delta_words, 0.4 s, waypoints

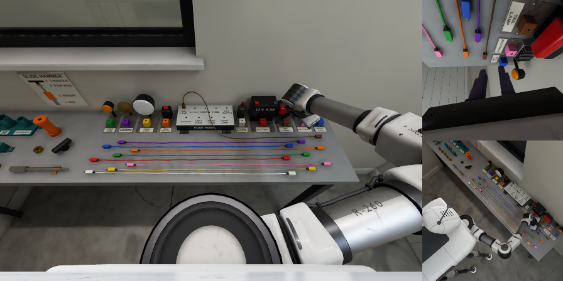R 391 528 464, 59 77 24, -38 0 93, 24. Base. Head 0 55. Camera 1450, 0 82 57, 100 0 0

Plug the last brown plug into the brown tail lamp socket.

R right 72 down 74 away 7 tipaway 3 cw 22 tipright 16 B500500500 E499500
